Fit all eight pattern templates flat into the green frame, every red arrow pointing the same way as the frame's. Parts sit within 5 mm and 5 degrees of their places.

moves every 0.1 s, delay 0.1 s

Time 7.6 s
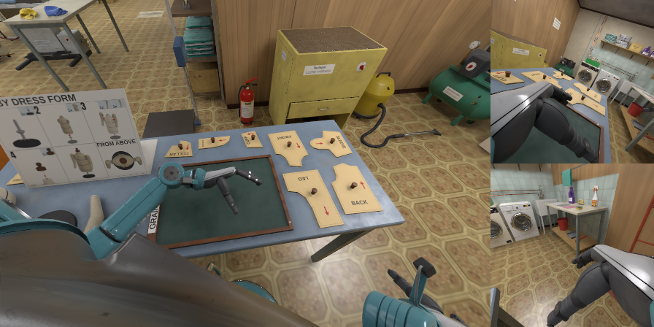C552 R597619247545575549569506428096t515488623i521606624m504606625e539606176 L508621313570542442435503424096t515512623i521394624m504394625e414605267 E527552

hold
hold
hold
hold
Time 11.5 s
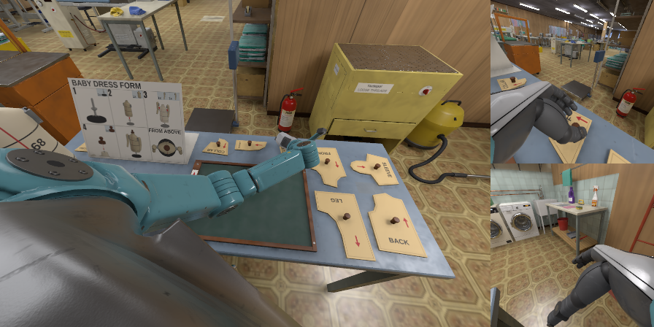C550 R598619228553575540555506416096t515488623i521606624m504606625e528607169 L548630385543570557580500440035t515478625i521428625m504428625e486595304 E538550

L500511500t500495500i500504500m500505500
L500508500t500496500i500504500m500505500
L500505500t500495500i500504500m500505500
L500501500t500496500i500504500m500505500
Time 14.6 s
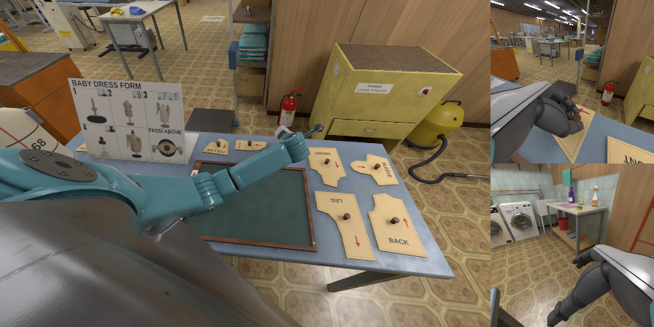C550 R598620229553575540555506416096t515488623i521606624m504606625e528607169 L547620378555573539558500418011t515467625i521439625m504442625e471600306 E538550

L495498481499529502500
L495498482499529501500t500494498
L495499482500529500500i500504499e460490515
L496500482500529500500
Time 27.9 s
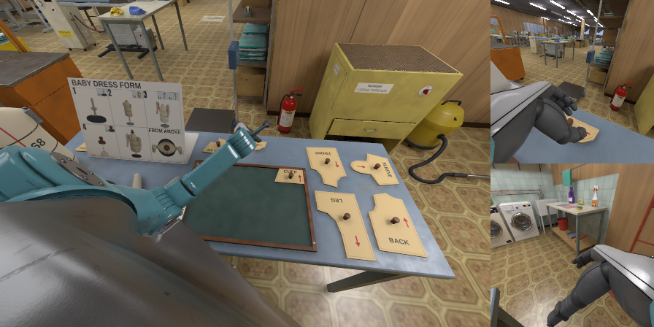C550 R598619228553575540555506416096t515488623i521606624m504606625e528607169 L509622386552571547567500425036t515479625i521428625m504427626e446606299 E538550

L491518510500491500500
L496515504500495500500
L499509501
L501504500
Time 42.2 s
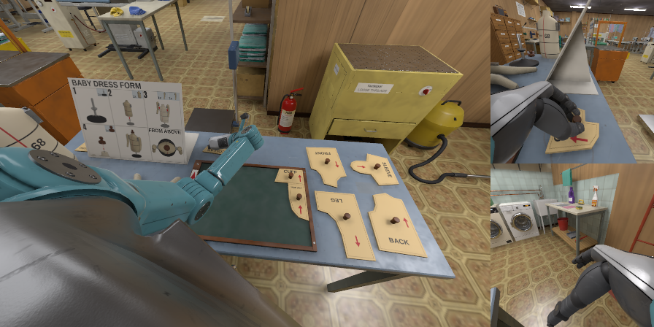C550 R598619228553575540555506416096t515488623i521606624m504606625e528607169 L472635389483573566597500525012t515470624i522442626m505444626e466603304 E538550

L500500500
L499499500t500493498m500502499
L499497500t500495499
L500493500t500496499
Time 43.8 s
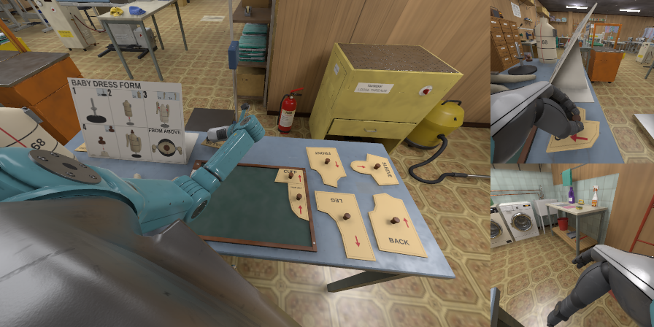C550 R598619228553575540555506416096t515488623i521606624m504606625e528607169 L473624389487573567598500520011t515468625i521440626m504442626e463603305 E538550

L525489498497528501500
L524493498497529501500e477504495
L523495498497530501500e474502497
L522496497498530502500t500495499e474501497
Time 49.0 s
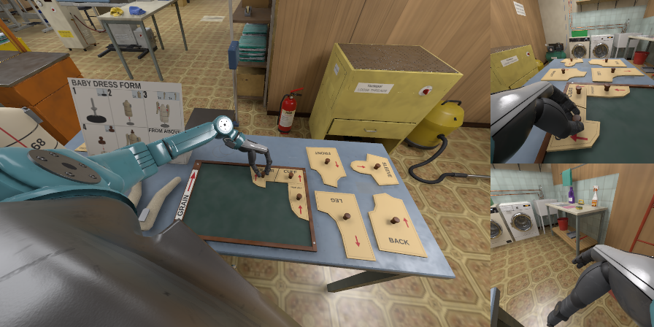C550 R598619228553575540555506416096t515488623i521606624m504606625e528607169 L518634349524580444408501461013t515469625i522440626m504442625e431586320 E538550

Lt500502500i500497500m500497500
Lt500505500i500494500m500494500
Lt500510499i500490499m500489500
Lt500508499m500489500
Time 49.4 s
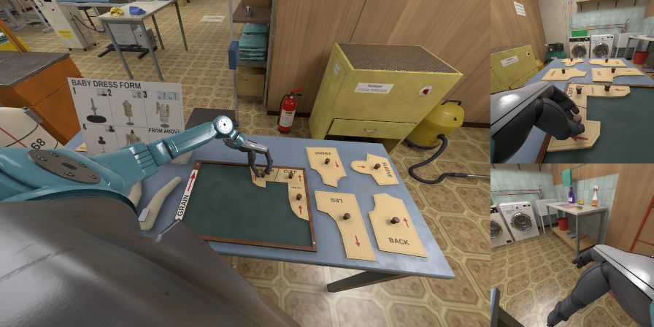C550 R598619228553575540555506416096t515488623i521606624m504606625e528607169 L517634349524580444408501461021t515472625i522435626m504437625e431586320 E538550

hold
hold
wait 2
L500499500
L500498500
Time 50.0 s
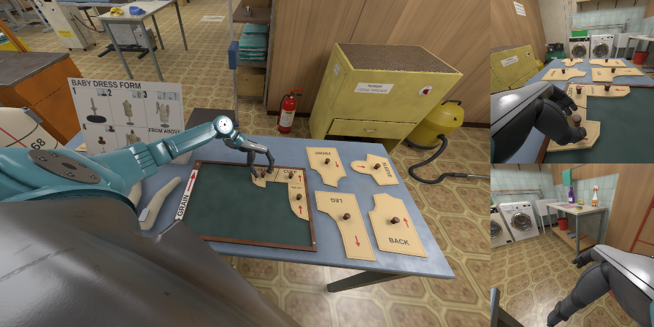C550 R598619228553575540555506416096t515488623i521606624m504606625e528607169 L517634349524580444408501461036t515479624i522428625m504428625e431586320 E538550

L500496500
L500494500
L500488500
L500481501500499500500
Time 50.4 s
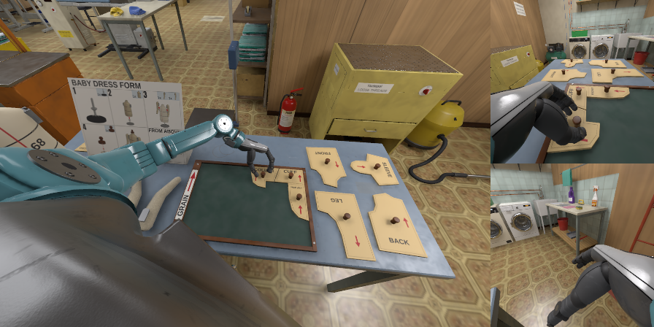C550 R598619228553575540555506416096t515488623i521606624m504606625e528607169 L517632349524580444408501461036t515479624i522428625m504428625e431586321 E538550

L503472507500495500500
L506463511500489500500
L504456508500484500500
L500451502499482500500
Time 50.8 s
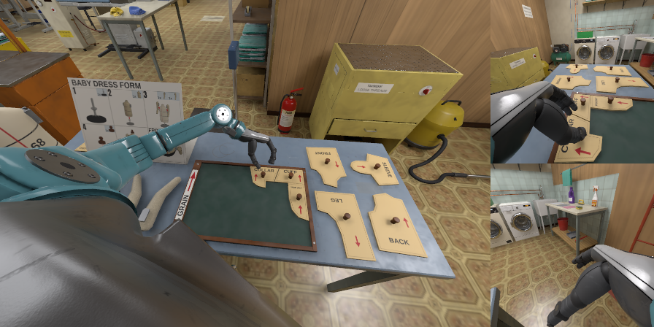C550 R598619228553575540555506416096t515488623i521606624m504606625e528607169 L519620352528580447411501454036t515479624i522428625m504428625e428582323 E538550

L498450498499480500500
L499450498499479500500
L499452498499478500500
L499452498500477500500
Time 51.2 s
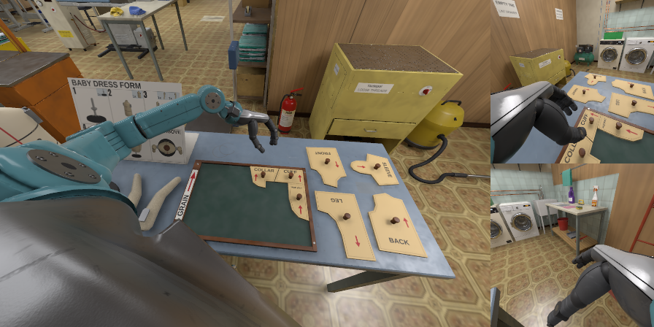C550 R598619228553575540555506416096t515488623i521606624m504606625e528607169 L519599352542580457429500430036t515479624i522428625m504428625e417572324 E538550

L499453498500477500500
L499453498499477499500
L500454498499477499500
L500454498499477500500
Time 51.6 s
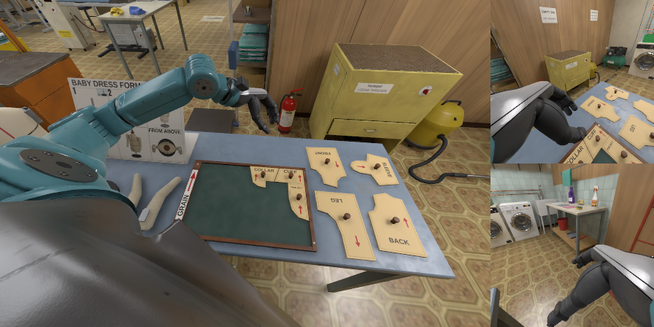C550 R598619228553575540555506416096t515488623i521606624m504606625e528607169 L519578352554580474457500410036t515479624i522428625m504428625e415565326 E538550

L500454498499477500500
L500453498500478500500
L500452498500479500500
L501451497499480500500e539466521
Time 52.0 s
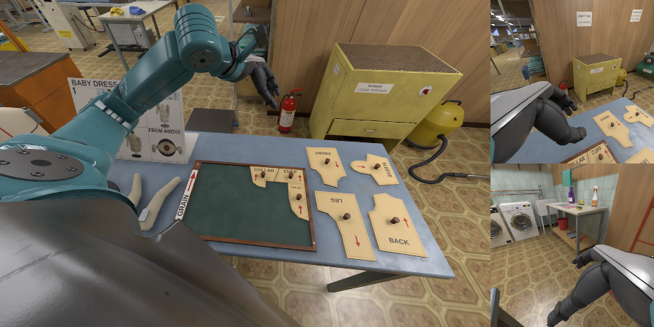C550 R598619228553575540554506416096t515488623i521606624m504606625e528607169 L519557352560579494490500401036t515479624i522428625m504428625e427561334 E538550

L502454498499483501500e531457518
L501459499500486501500e522457512
L503470503500489500500e516465506
L505480507500493500500e509476503
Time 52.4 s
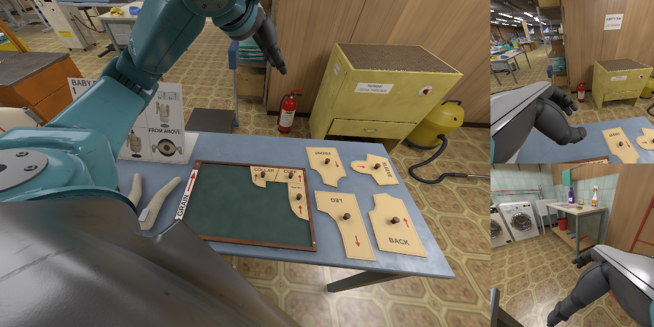C550 R598619228553575540554506416096t515488623i521606624m504606625e528607169 L519538352560579510516500401036t515479624i522428625m504428625e441545341 E538550

L505491507500496500500e505485501
L504498506500498500500e501492500
Le498497500
hold
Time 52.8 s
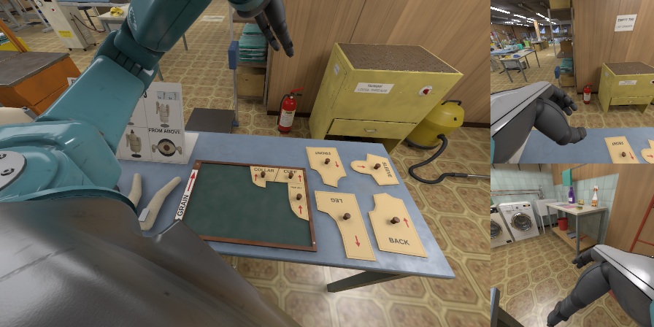C550 R598619228553575540555506416096t515488623i521606624m504606625e528607169 L521532355559580515524500403036t515479624i522428625m504428625e443538342 E538550

L500500500
hold
hold
B498503500
B495508501
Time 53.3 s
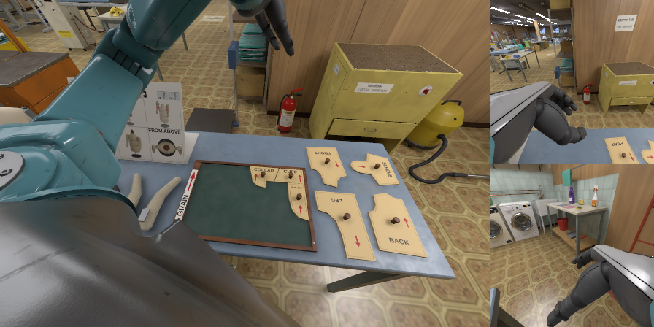C550 R598619228553575540555506416096t515488623i521606624m504606625e528607169 L521532355559579515524500403036t515479624i522428625m504428625e443537342 E538550

B491513501
B487519502
B484524502
B481529502
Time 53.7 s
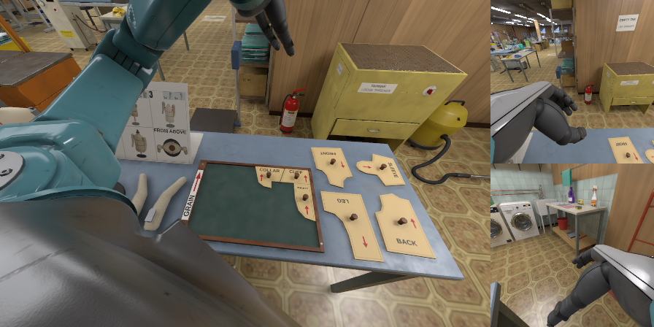C550 R598619228553575540555506416096t515488623i521606624m504606625e528607169 L521532355559580515524500403036t515479624i522428625m504428625e443537342 E538550

B477534503
B474538504
B472542504
B470545504
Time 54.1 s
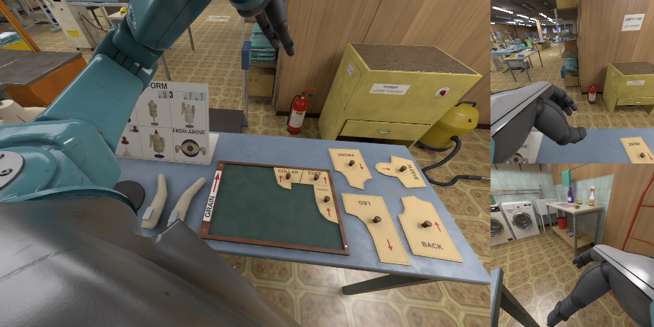C550 R598619228553575540555506416096t515488623i521606624m504606625e528607169 L521532355559579515524500403036t515479624i522428625m504428625e443537342 E538550

B468549504
B465552504
B463554505
B462555505
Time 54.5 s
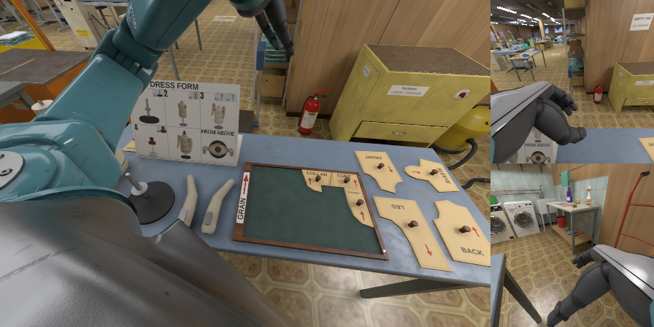C551 R598619228553575540555506416096t515488623i521606624m504606625e528607169 L521532355559579515524500403036t515479624i522428625m504428625e443537341 E538550

B462557505
B462558505
B461558505
B461558505
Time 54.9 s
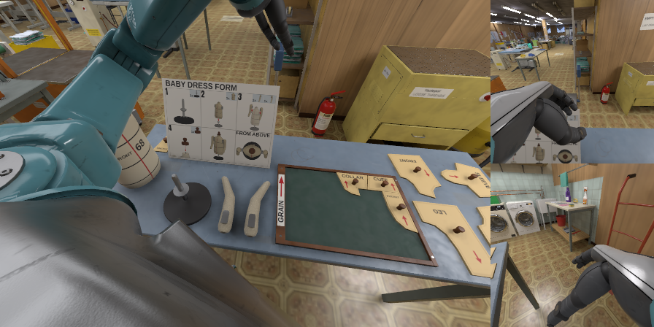C550 R598619228553575540555506416096t515488623i521606624m504606625e528607169 L521532355559579515524500403036t515479624i522428625m504428625e443537342 E538550

B461557505
B462556505
B463554505
B465552505
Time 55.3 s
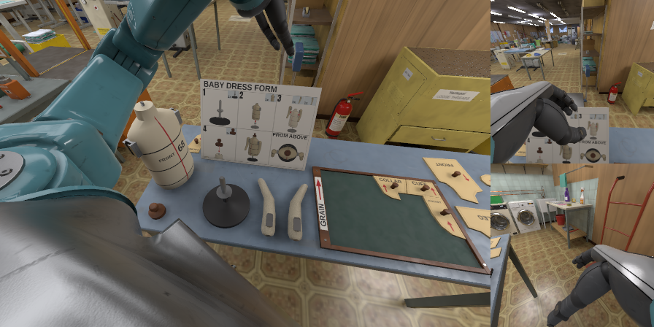C550 R598619228553575540555506416096t515488623i521606624m504606625e528607169 L521532355559579515524500403036t515479624i522428625m504428625e443537342 E538550

B467550505
B469547504
B471543503
B474538503
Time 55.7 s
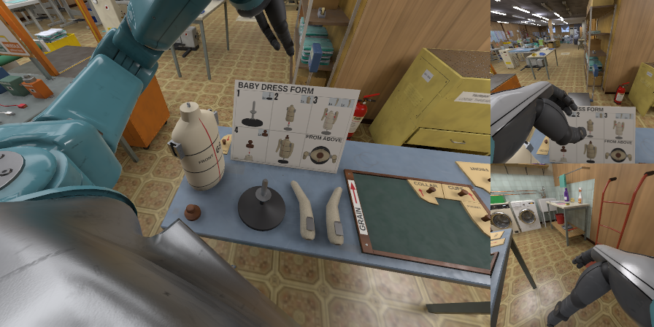C551 R598619228553575540555506416096t515488623i521606624m504606625e528607169 L521532355559579515524500403036t515479624i522428625m504428625e443537341 E538550

B477534503
B480530503
B483526503
B486521502
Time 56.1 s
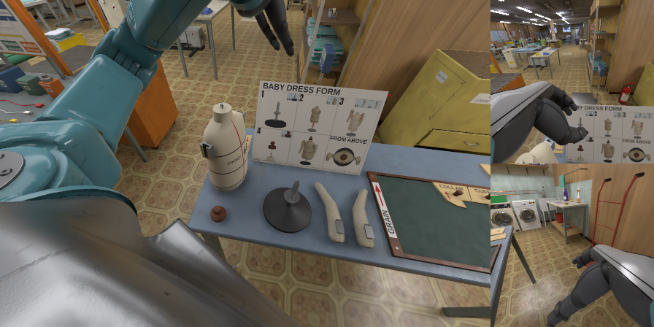C550 R598619228553575540555506416096t515488623i521606624m504606625e528607169 L521532355559579515524500403036t515479624i522428625m504428625e443537342 E538550

B490515501
B494509501
B497504500
hold
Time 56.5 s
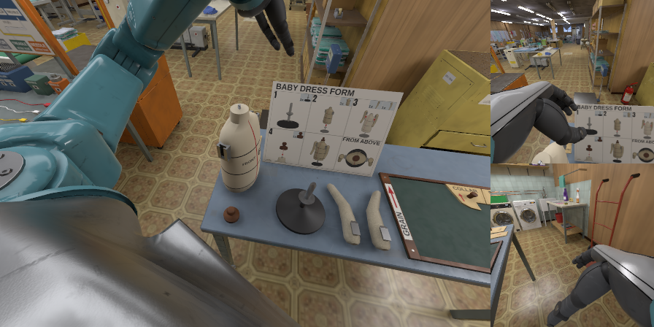C550 R598619228553575540554506416096t515488623i521606624m504606625e528607169 L521532355559579515524500403036t515479624i522428625m504428625e443537342 E538550

hold
hold
hold
L498505506500502500500e489499498
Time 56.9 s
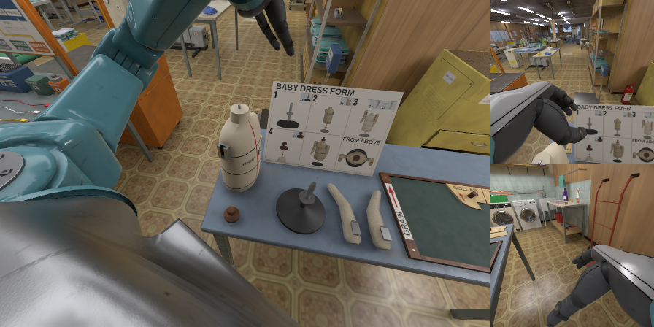C550 R598619228553575540555506416096t515488623i521606624m504606625e528607169 L521532355559579515524500403036t515479624i522428625m504428625e443537342 E538550

L496511513500504499500e476502496
L492516525500508498500e464507492
L489520535500512498500e461514489
L488529538500516497500e461521486
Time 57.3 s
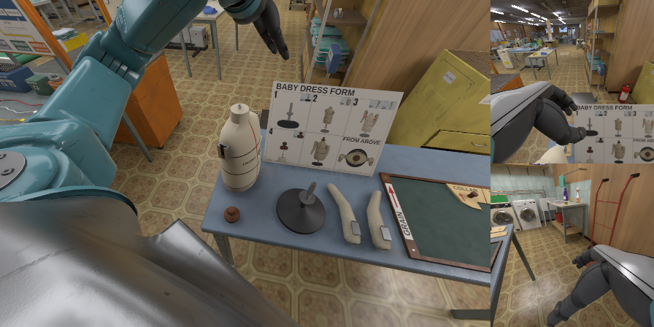C550 R598619228553575540555506416096t515488623i521606624m504606625e528607169 L520536361561579511518500402036t515479624i522428625m504428625e434538340 E538550

L489538535500519496500
L490541534500520496500
L490541533500520496500
L490542533500519496500
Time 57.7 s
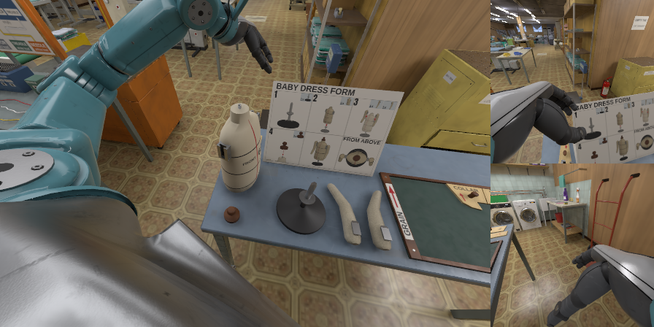C550 R598619228553575540555506416096t515488623i521606624m504606625e528607169 L515551376564576493491499400036t515479624i522428625m504428625e419546333 E538550

L491543531500519496500
L493547525500518496500
L496552517500517496500
L498556511499515497500
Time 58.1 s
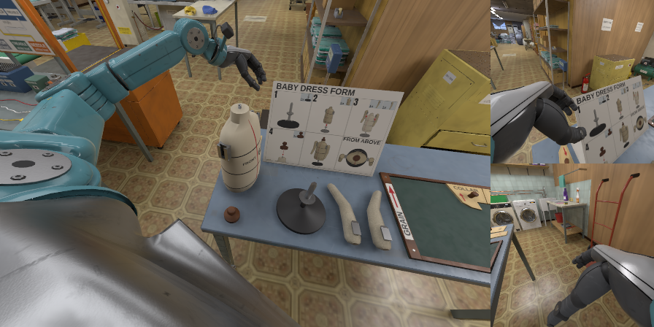C550 R598619228553575540555506416096t515488623i521606624m504606625e528607169 L512570387564572474463499407036t515479624i522428625m504428625e417552331 E538550

L498558508499512498500
L499559506
L499560504501502500500
L499558502e513522495
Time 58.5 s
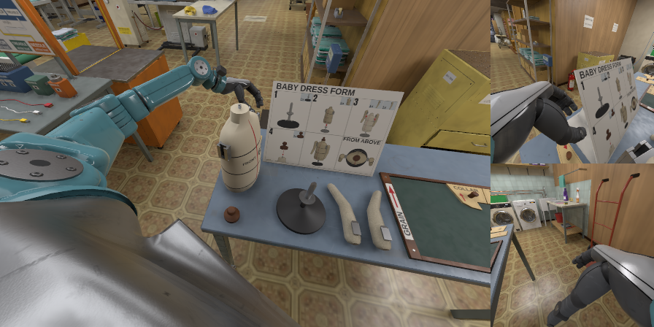C551 R598619228553575540555506416096t515488623i521606624m504606625e528607169 L511595391561569462447499415036t515479624i522428625m504428625e424564332 E538550

L500555501e515520496
L500546501
L500536500
L500526500
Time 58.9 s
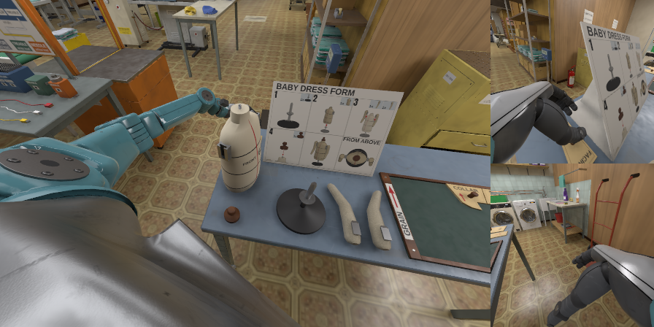C550 R598619228553575540555506416096t515488623i521606624m504606625e528607169 L510618392561570462447500415036t515479624i522428625m504428625e431573330 E538550

L500520500
L500514500
L500508500
L500503500
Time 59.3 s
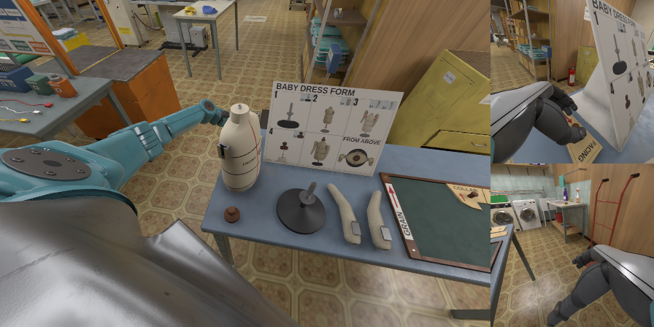C550 R598619228553575540555506416096t515488623i521606624m504606625e528607169 L510628392561570462447500415036t515479624i522428625m504428625e435577329 E538550

hold
L500500500
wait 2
L500505500t500495500i500504500m500504500
L500511500
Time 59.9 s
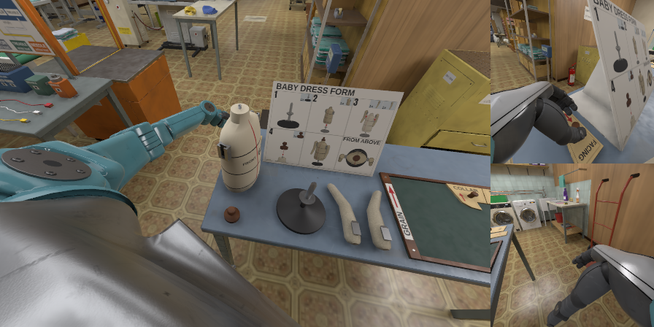C550 R598619228553575540555506416096t515488623i521606624m504606625e528607169 L510628392561570462447500415036t515479624i522428625m504428625e436578329 E538550

L500513500m500504500
L500512500t500497500i500504500m500504500
L500508500t500497500i500504500m500504500
L501505500500500501500m500504500
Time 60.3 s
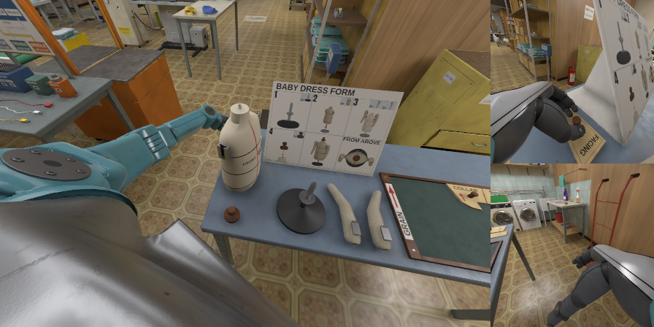C550 R598619228553575540555506416096t515488623i521606624m504606625e528607169 L510633392561570462447500415027t515474624i521432625m504432625e439580328 E538550

Lt500497500i500504500m500504500
L500500500t500497500i500504500m500504500
Lt500497500i500504500m500504500
Lt500497500i500504500m500504500
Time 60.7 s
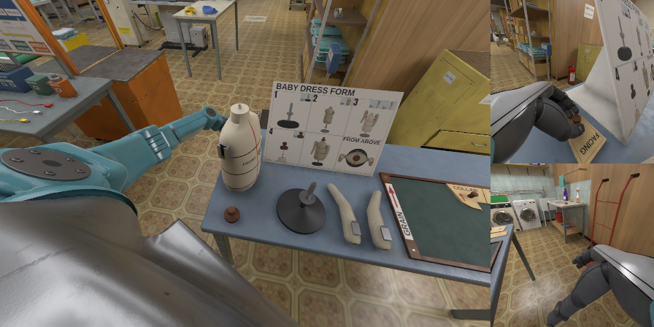C550 R598619228553575540555506416096t515488623i521606624m504606625e528607169 L510635392560570462447500415019t515471624i521437625m504437625e440580328 E538550

Lt500497500i500504500m500504500
Lt500497500i500504500m500504500
Lt500501500i500499500m500504500
Lm500504500
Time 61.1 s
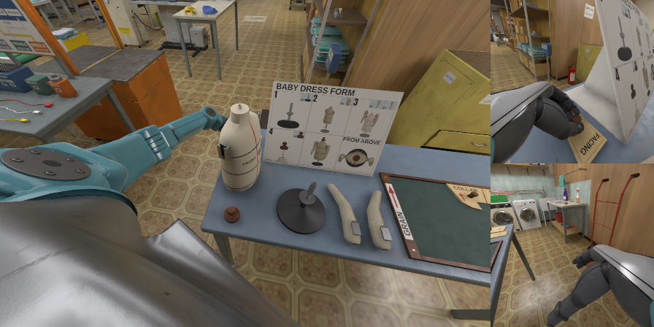C550 R598619228553575540555506416096t515488623i521606624m504606625e528607169 L510635392560570462447500415013t515469624i522440626m504442625e440580328 E538550

L500498500t500499500i499501500m500499500
L500496500t500494499i499505499m500500499
L500493500t500495499
L500490500t500496499
